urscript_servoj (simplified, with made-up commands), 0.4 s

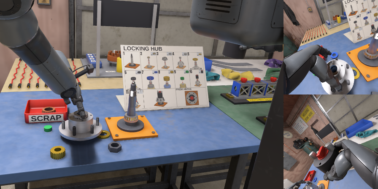R joints -66 62 11 124 12 30 114, 349 -351 345, 41 88 -26, 91 -42 0, 77, tips 10 1 123, 28 93 125, 6 95 125, -17 96 121. L joints 34 68 -83 97 12 -8 86, 514 213 111, -8 -33 -94, -97 24 0, 96, tips 17 13 122, 29 -105 124, 6 -107 124, -13 -40 67. Torso joints 912. Base. Camera -294 539 505, 76 -55 -36, -56 -83 8
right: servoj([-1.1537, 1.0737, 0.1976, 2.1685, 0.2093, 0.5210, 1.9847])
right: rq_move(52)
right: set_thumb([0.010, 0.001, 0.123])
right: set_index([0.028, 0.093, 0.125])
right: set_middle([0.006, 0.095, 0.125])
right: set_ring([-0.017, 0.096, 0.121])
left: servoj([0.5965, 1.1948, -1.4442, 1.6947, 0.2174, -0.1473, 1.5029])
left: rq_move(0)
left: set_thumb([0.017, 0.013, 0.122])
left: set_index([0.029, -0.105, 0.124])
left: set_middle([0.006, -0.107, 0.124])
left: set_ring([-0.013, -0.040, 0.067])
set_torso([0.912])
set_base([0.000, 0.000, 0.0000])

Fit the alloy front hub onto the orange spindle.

right: servoj([-1.1600, 1.0727, 0.2039, 2.1739, 0.2083, 0.5204, 1.9861])
right: rq_move(91)
right: set_thumb([0.018, 0.043, 0.119])
right: set_index([0.027, 0.069, 0.125])
right: set_middle([0.005, 0.082, 0.124])
right: set_ring([-0.016, 0.090, 0.122])
left: servoj([0.5623, 1.1724, -1.4138, 1.6721, 0.1992, -0.1511, 1.5008])
left: set_index([0.029, -0.106, 0.124])
left: set_middle([0.006, -0.107, 0.125])
set_base([0.000, 0.000, 0.0003])
